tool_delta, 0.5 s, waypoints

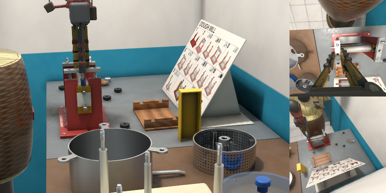R -182 317 1310, 0 100 0, -19 0 98, 19. Camera 523, 0 30 95, 100 1 0

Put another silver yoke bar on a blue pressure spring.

R500500511500500500491
